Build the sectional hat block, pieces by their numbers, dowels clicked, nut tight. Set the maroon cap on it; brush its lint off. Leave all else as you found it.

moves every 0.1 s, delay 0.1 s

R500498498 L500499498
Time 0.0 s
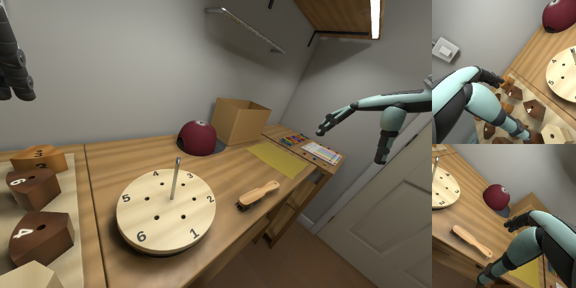C528 R571519311500600500447500585080t513490603i518589604m503590605e623517245 L466519273500600500553500415080t513510603i518411604m503410605e420498213 E465506

E508502
E528507
E557515
L499498499 E588524
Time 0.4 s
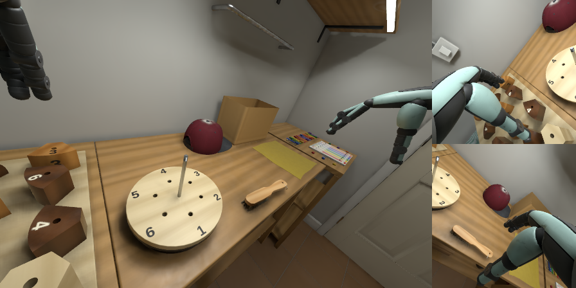C530 R576519306500600500453500588080t513490603i518589604m503590605e624516238 L469519275500600500548500412080t513510603i518411604m503410605e419497218 E469507

E616531
E637537
E650540
E653541
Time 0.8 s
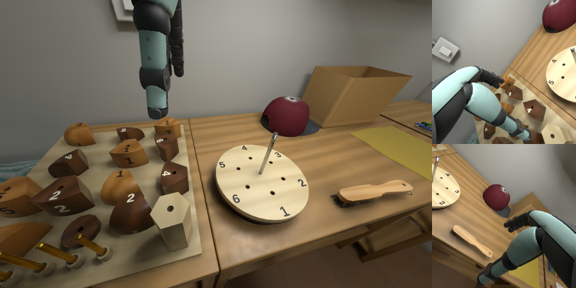C542 R603514264500600500497500600080t513490603i518589604m503590605e616512181 L494514285500600500503500400080t513510603i518411604m503410605e424493256 E498515

E647539
E631535
E608529
E577521
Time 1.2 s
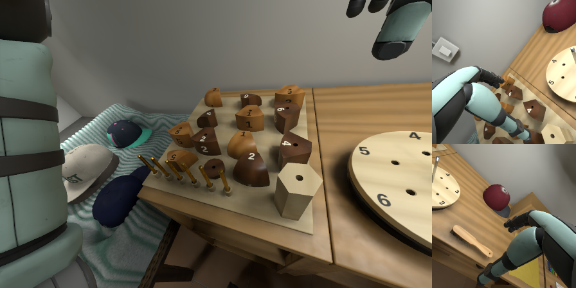C545 R608513202500600500552500585080t513490603i518589604m503590605e573510126 L528513279500600500448500415080t513510603i518411604m503410605e454491294 E534525

E544512
hold
hold
hold
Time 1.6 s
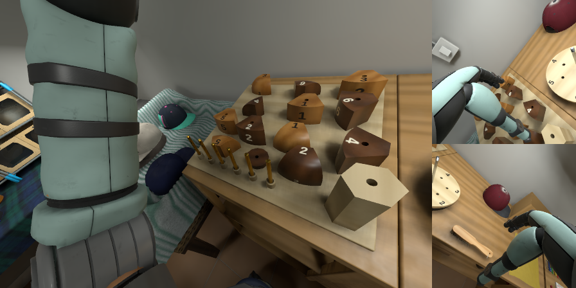C544 R602513182500600500568500573080t513490603i518589604m503590605e552510114 L539513273500600500432500427080t513510603i518411604m503410605e468491303 E546528

hold
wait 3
R498496500 L498496499e499497499
R498492499e500492499 L497491498e495490496
R497488498e498486498 L497487498501500499500e492484494
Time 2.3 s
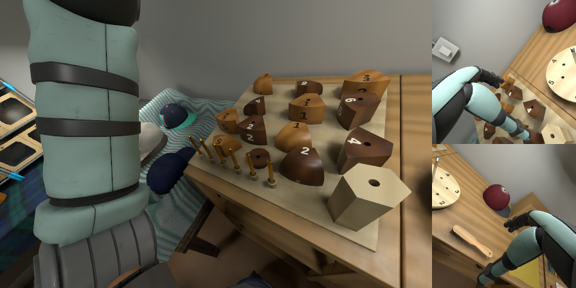C544 R601513181500600500569500573080t513490603i518589604m503590605e552510114 L539513273500600500432500427080t513510603i518411604m503410605e468491302 E546528

R496484498501500499500e498481497 L497485498e492482494
R497482499e499477496 L497482499e493479495
R498480499e500473495 L498480500e493476494
R499477499e501470496 L498477500e493474493
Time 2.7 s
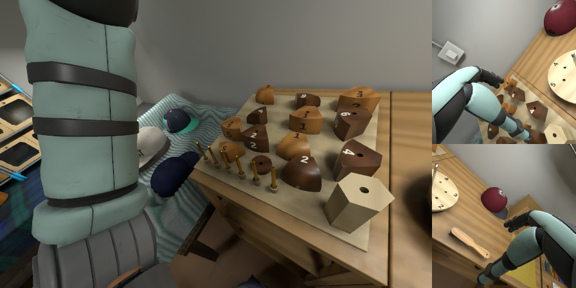C543 R604515184500600501569499572080t513490603i518589604m503590605e552511116 L542515276500600501431501428080t513510603i518411604m503410605e468491303 E546528

R498474500e501469497 L498475500e493474493
R498473500e501470498 L498474500e494474492
R499475500e502472497 L498476500e495476493
R499479501e503474496 L499478500500500499500e496477495
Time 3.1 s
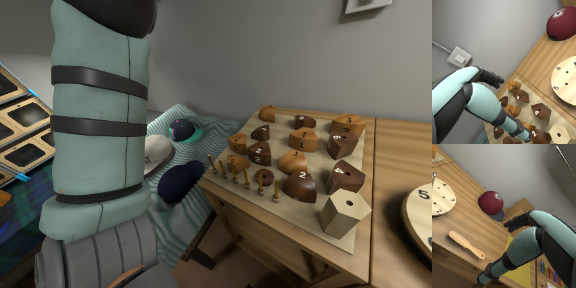C540 R609519188500600501570499571080t513490603i518589604m503590605e555512120 L548518281500600501430501429080t513510603i518411604m503410605e472492306 E546528

R499478501e502474496 L499478500e496477495
R498477500500500499500e502475496 L499478500e496477494
R498478500e502476496 L498478500e496478494
R499480500e503477497 L498480501e497479495
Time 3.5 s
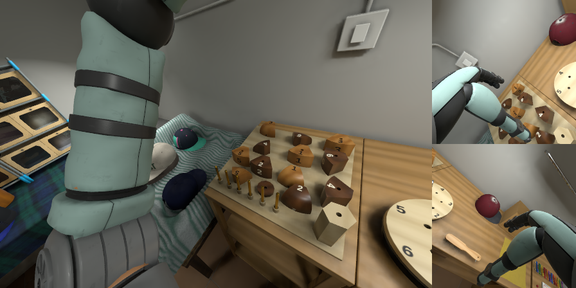C538 R614522193501600501571499570080t513490603i518589604m503590605e560514123 L555522286501600501429501430080t513510603i518411604m503410605e476495309 E546528

R499479500e503477497 L499480501e497480495
R499479500e503477497 L499480500e498480495
R498480500e503478497 L498481500e498480496
R498479500e504478498 L498479500e497479495
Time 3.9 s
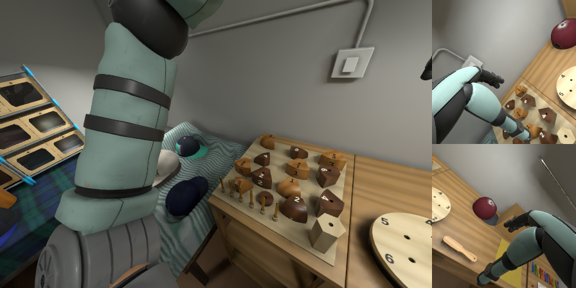C537 R619526197501600501572499570080t513490603i518589604m503590605e565515126 L560525291501600501428501430080t513510603i518411604m503410605e479497312 E546528

R498478500e504478498 L498479500e498479494
R499479501e504478498 L499480501e498480495
R499479501e504479499 L499479501e498480495
R499479500e504480499 L499479501e498480495
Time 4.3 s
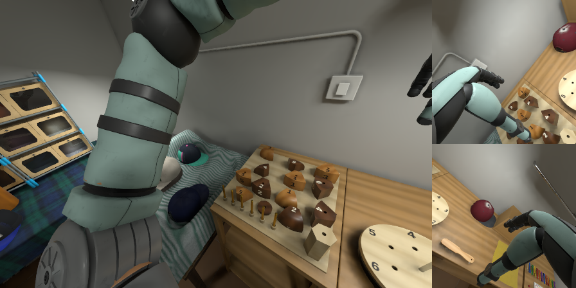C535 R624528201501600501572499569080t513490603i518589604m503590605e570517130 L566528296501600501428501431080t513510603i518411604m503410605e483499314 E546528

R498480500e504480499 L499479500e499481495
R498480500e504481499 L498480500e499481496
R498478500500500500500e504480500 L498479500e499481495
R499478501e504481500 L498479501500500500500e499481495
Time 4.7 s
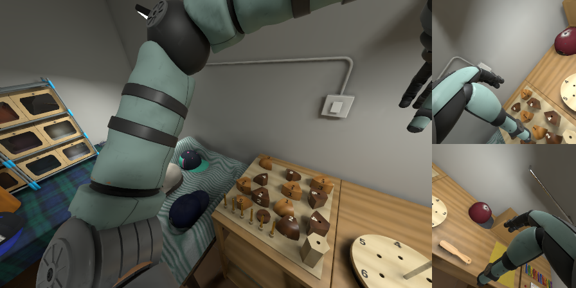C533 R628530205501600501572499569080t513490603i518589604m503590605e575518132 L570530300501600501428501431080t513510603i518411604m503410605e486500316 E546528

R499480501e504482500 L499481501e499482496
R499481501e503482499 L499482501e499482496
R498481500e502482499 L498481501e499482497
R498480500e502482499 L498480500e500482497
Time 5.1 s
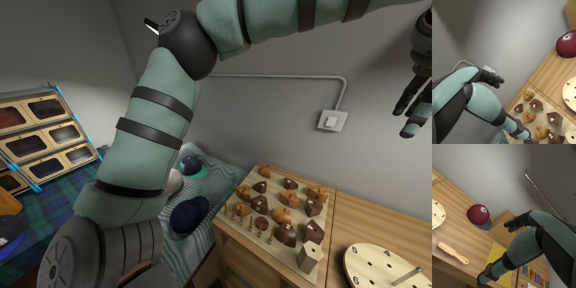C532 R632531208501600500572499569080t513490603i518589604m503590605e580519136 L574531303501600501428501431080t513510603i518411604m503410605e489502318 E546528

R498479500e502480500 L499479500e500481496
R499479500500500500500e501479500 L499479500e500480496
R499479501e501479500 L498480501e499481497
R499480501e500479500 L498481501e500481497
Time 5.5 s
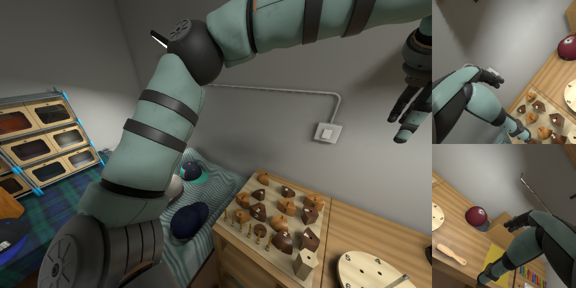C531 R635533211501600500572499569080t513490603i518589604m503590605e583520138 L577532306501600501428501431080t513510603i518411604m503410605e492503319 E546528

R498480501e499478500 L499480501e500481497
R498478500500500500500e498476500 L499479500e501481497
R498478500e497475501 L498479500499500500500e500480497
R498479501e498476501 L498480500e500481498
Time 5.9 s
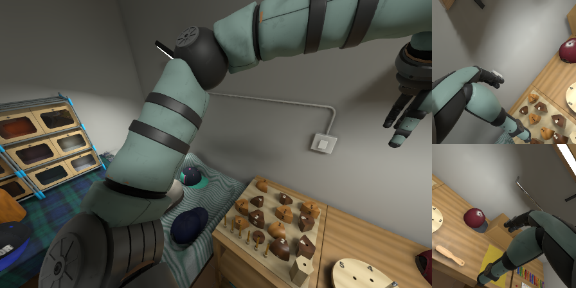C530 R637533214500600500573500569080t513490603i518589604m503590605e584519141 L580533309501600501428501431080t513510603i518411604m503410605e494504320 E546528

R499480501e498477501 L498480500500500500500e501481498
R499480500e498477500 L499480501e501481498
R498483500e499479499 L499483501e500481499
R498486500500500500500e500482498 L498486501e500483501
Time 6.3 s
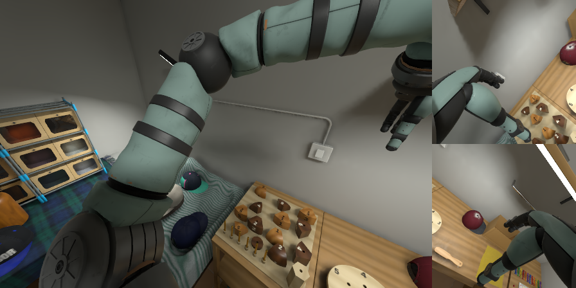C529 R639534216500600500573500569080t513490603i518589604m503590605e585518142 L582534310500600500428500431080t513510603i518411604m503410605e496504321 E546528

R499489500e500487499 L498490501e500489501
R499493500e500493501 L498494500e501494500
L498497500
hold
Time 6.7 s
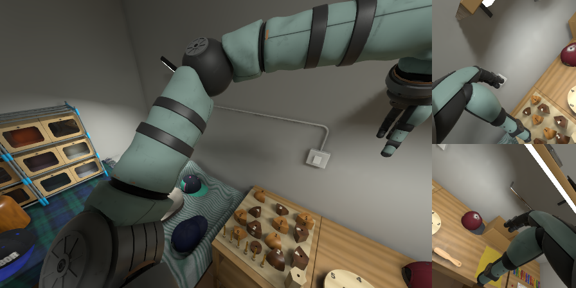C529 R640537216500600500573500569080t513490603i518589604m503590605e586519143 L583537312500600500428500431080t513510603i518411604m503410605e496505322 E546528

hold
hold
hold
R498498501
R499505503501499502500
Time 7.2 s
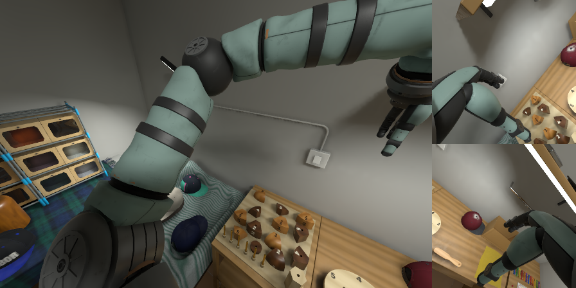C529 R640537216500600500573500569080t513490603i518589604m503590605e585518143 L583537311500600500428500431080t513510603i518411604m503410605e496505322 E546528

R500518507503496505500
R501532512505493508500
R500546516507491512500
R497558519510490515500
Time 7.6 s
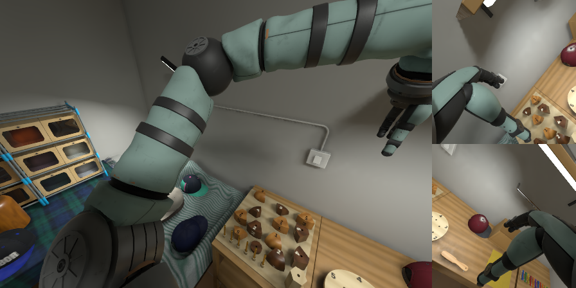C529 R641545220493600504568502573080t513490603i518589604m503590605e591523142 L583537311500600500428500431080t513510603i518411604m503410605e497505322 E546528

R491566521514490518500e524549494
R483570522517491520500e520558493
R475571520520494521500e512568489
R468569518523497521500e503576488
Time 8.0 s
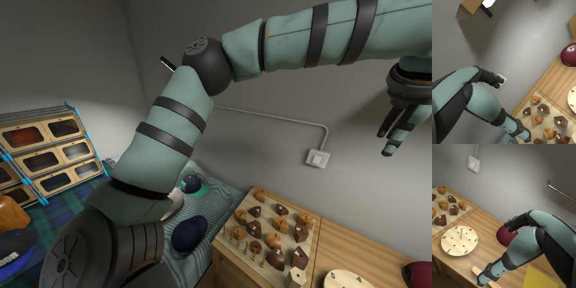C529 R636575230464591520556503583080t513490603i518589604m503590605e600545140 L583537311500600500428500431080t513510603i518411604m503410605e496505322 E546528

R463563515525501521500e490582488
R462555512526506521500e476580486
R463544508526511520500e463574487
R466536503524516519500e451570489
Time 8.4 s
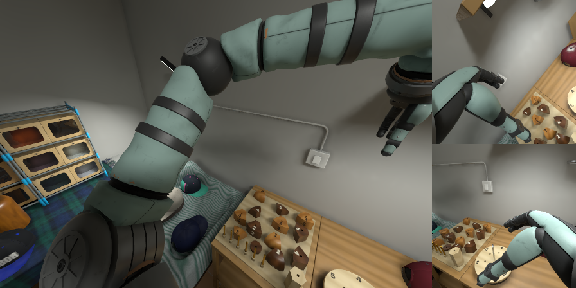C529 R621603238440562551558490581080t513490603i518589604m503590605e596579134 L582537311500600500428500431080t513510603i518411604m503410605e495505322 E546528

R472527499521519517500e443560492
R477521496518520515500e440549495
R482517493515521513500e440538498
R488513491512520512500e444529501
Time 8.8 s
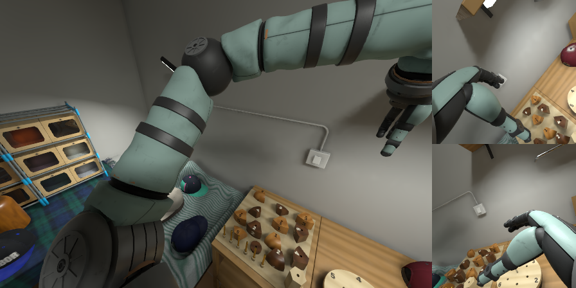C529 R609616239447524582581485557080t513490603i518589604m503590605e572606131 L583537312500600500428500431080t513510603i518411604m503410605e496505322 E546528

R492509490509518510500e451520503
R494506490506515507500e460513503
R496504492504511505500
R497501496502506503500
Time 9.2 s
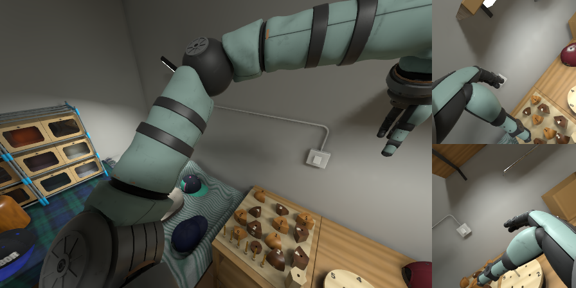C529 R607620235471504595595492530080t513490603i518589604m503590605e550616131 L583537312500600500428500431080t513510603i518411604m503410605e497505322 E546528

hold
R499499500
hold
hold
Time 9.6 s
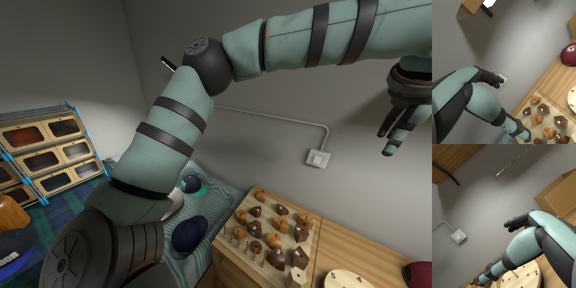C529 R606621234476502597597494524080t513490603i518589604m503590605e546617132 L583537311500600500428500431080t513510603i518411604m503410605e497505322 E546528

hold
hold
R498497501
R497496501
hold
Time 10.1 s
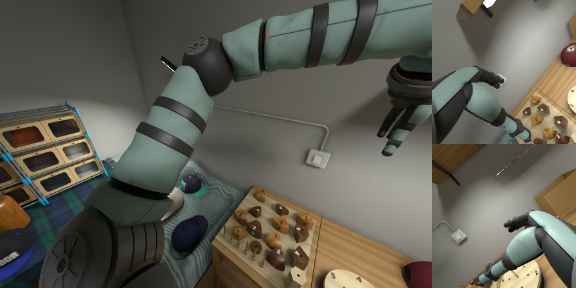C529 R606620234476502597597494524080t513490603i518589604m503590605e546617132 L583537311500600500428500431080t513510603i518411604m503410605e497505322 E546528

hold
hold
B501499496
B502497486
B504495473
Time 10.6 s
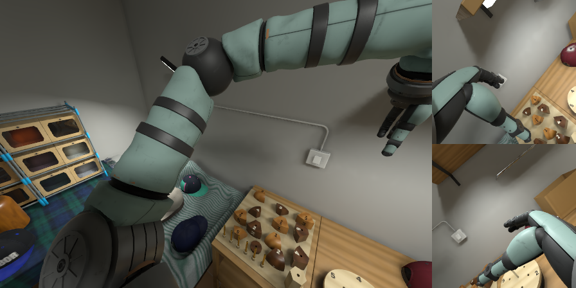C529 R606620234476502597597494524080t513490603i518589604m503590605e546616132 L583536311500600500428500431080t513510603i518411604m503410605e497505322 E546528

B506493461
B507491450
B508489441
B509487434
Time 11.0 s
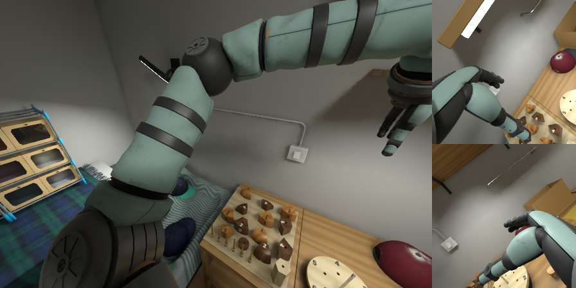C529 R606620234476502597597494524080t513490603i518589604m503590605e546616131 L583536311500600500428501431080t513510603i518411604m503410605e497505322 E546528

B510486430
B510486427
B510486427
B510486429
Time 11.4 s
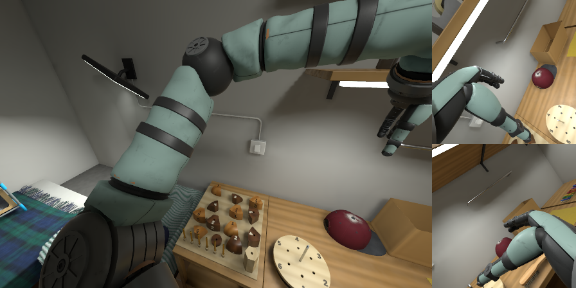C529 R606620234476502597597494524080t513490603i518589604m503590605e546616131 L583537311500600500428500431080t513510603i518411604m503410605e496505322 E546528

B509487433
B508489439
B507490448
B506492459
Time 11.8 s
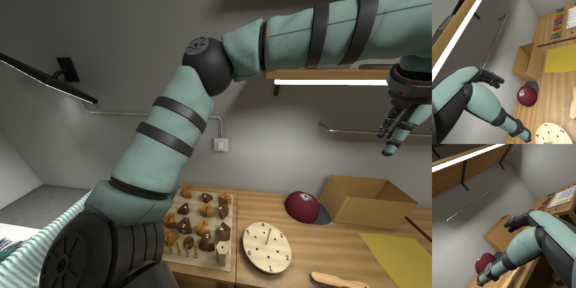C529 R606620234476502597597494525080t513490603i518589604m503590605e545616132 L583537311500600500428500431080t513510603i518411604m503410605e496505322 E546528

B505494470
B503497482
hold
hold
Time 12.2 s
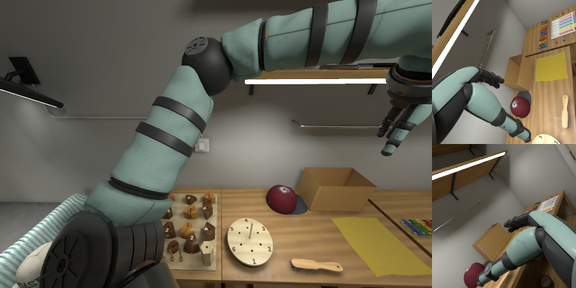C529 R606620234476502597597494524080t513490603i518589604m503590605e545616132 L583537312500600500428500431080t513510603i518411604m503410605e496505322 E546528

hold
hold
hold
hold
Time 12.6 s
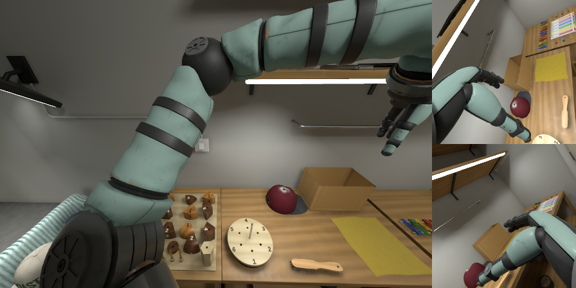C529 R606620234476502597597494525080t513490603i518589604m503590605e546616131 L583536312500600500428500431080t513510603i518411604m503410605e497505322 E546528

hold
hold
hold
hold
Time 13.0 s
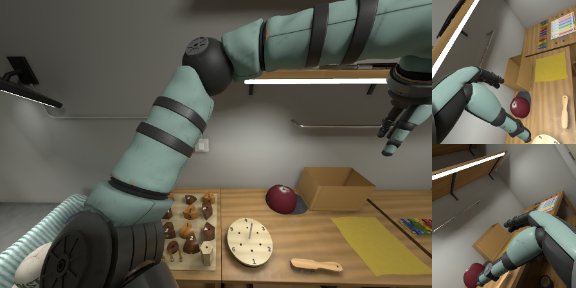C529 R606620234476502597597494524080t513490603i518589604m503590605e546616132 L583537311500600500428500431080t513510603i518411604m503410605e496505322 E546528

R498502500e494508505 L498502501e500503500
R499509500e486522512 L499510500e500510501
R499515501e485531515 L499516500e501517501
R499516501e488530512 L499516501e500519501
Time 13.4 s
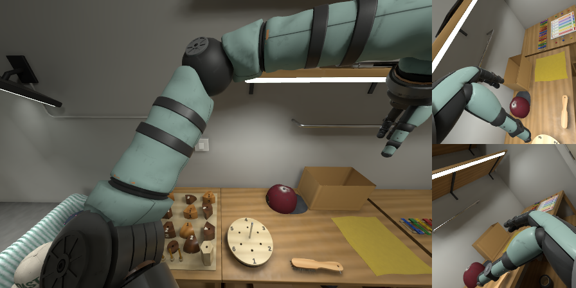C529 R606621234476502597597494525080t513490603i518589604m503590605e542619134 L583537311500600500428500431080t513510603i518411604m503410605e497505322 E546528

R499511500e491522509 L498511501e500514500
R499503500e494512507
hold
hold
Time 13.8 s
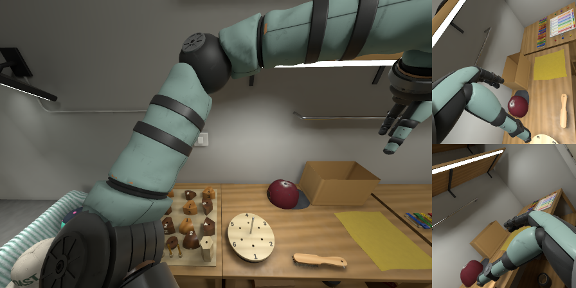C529 R605619232476502597597494524080t513490603i518589604m503590605e537622137 L582536310500600500428500431080t513510603i518411604m503410605e495504321 E546528

hold
hold
hold
L499501501
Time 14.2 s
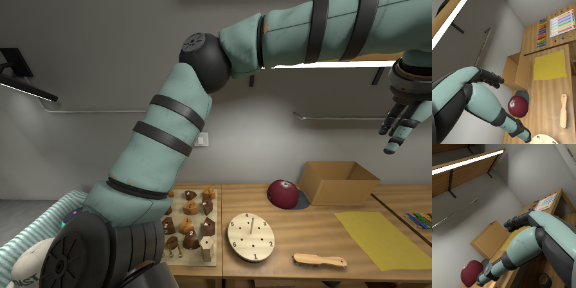C529 R605620233476502597597494525080t513490603i518589604m503590605e537622138 L582536310500600500428500431080t513510603i518411604m503410605e496504321 E546528

L499507503499501501500
L500514505499503502500e503512511
L500522507498504502500e505520517
L500529510497505502500e504526521
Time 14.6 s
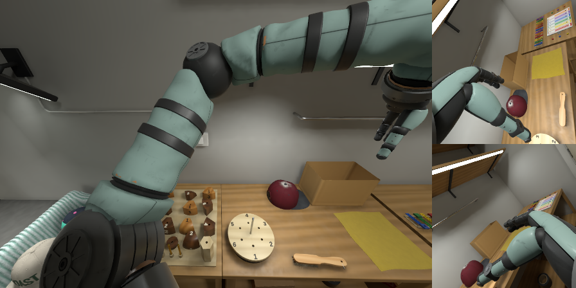C529 R605620233476502597597494524080t513490603i518589604m503590605e537622138 L582541312498600499426498433080t513510603i518411604m503410605e496507324 E546528

L500535513496506502500e503533524
L498540514496507502500e502539526
L496544515496507502500e500546527
L493547516495507501500e496552527
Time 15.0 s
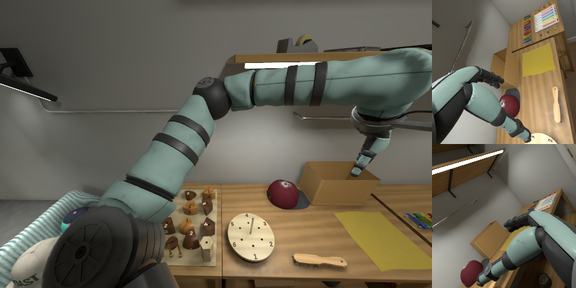C529 R605620233476502597597494524080t513490603i518589604m503590605e537622138 L582558317494600494420492441080t513510603i518411604m503410605e497521334 E546528

L489549517495506499500e489556526
L485550518495505498500e483561524
L482550520495503498500e478563519
L477549522496501497500e471564514
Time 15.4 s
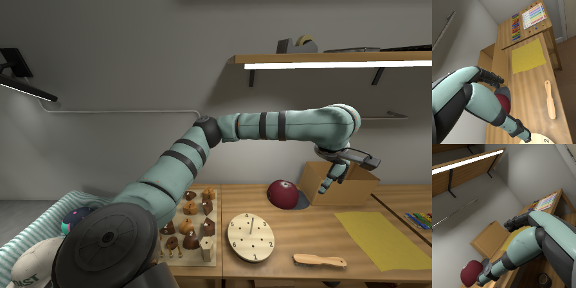C529 R605620233476502597597494525080t513490603i518589604m503590605e537623138 L578581325495599487415489449080t513510603i518411604m503410605e493547345 E546528

L473549524498500496500e465563509
L469546525499498496500e460558503
L464544525500496497500e458555497
L461541524502494498500e456549492
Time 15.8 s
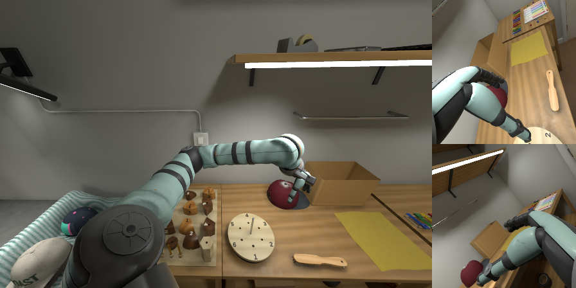C529 R605620232476502597597494525080t513490603i518589604m503590605e537622138 L566602336501599484415493448080t513510603i518411604m503410605e478574349 E546528

L458538523504493499500e456544487
L457533521505493501500e457535485
L457529519505493502500e459528484
L459525516505494502500e462522483
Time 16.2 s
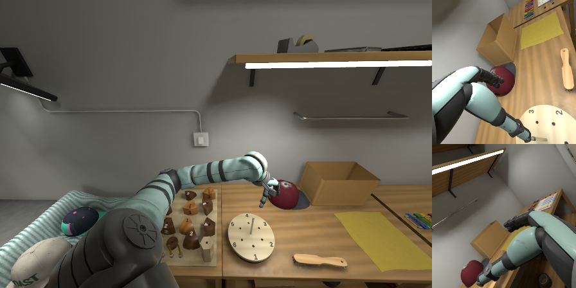C529 R605620233476502597597494525080t513490603i518589604m503590605e537622138 L548618346504599490421497439080t513510603i518411604m503410605e458593344 E546528

L462520513505494502500e466516484
L467515510505495503500e472511486
L474511508504496503500e479508488
L481507506503497502500e485505491
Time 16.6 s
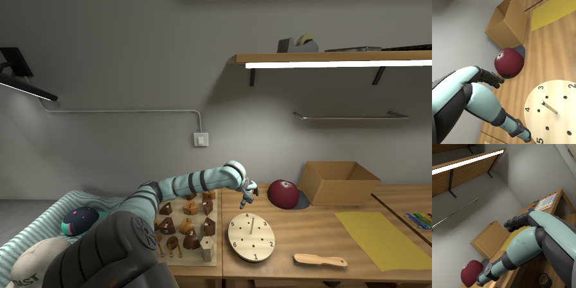C529 R605619233476502597597494525080t513490603i518589604m503590605e537622138 L532627352502600497426500433080t513510603i518411604m503410605e443601337 E546528

L488504503502498502500e491503495
hold
hold
hold
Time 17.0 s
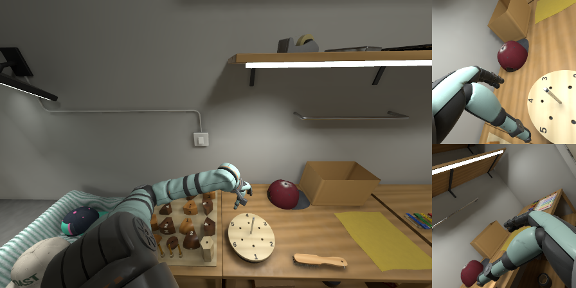C529 R605619233476502597597494524080t513490603i518589604m503590605e537622138 L527628354500600500428500431080t513510603i518411604m503410605e438602335 E546528

hold
hold
L500498499
L500497499
hold
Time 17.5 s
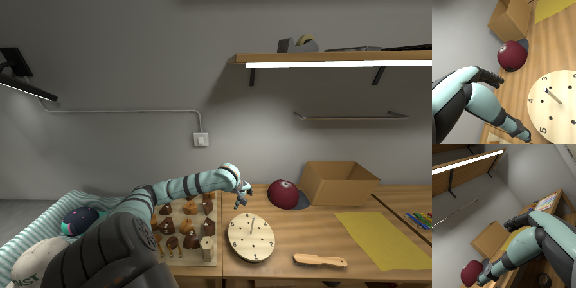C529 R605619233476502597597494524080t513490603i518589604m503590605e537622138 L527628354500600500428500431080t513510603i518411604m503410605e438602335 E546528

hold
L490504507501497498500t500499500i500501500m500501500
L479510515501492496500t500495501i500505501m500505500
L467517521501487495500t500496501i500505501
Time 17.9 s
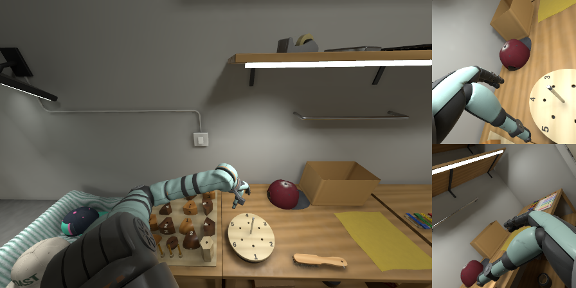C529 R605620233476502597597494525080t513490603i518589604m503590605e537622138 L524630356502600500430502429080t513510603i518412605m503411605e436602334 E546528

L457522525502484494500t500493501i500507501m500505500
L451524526503483493500m500505500
L448525524503482493500t500494501m500501500
L447526521504481493500t500483501i500510501m500505500
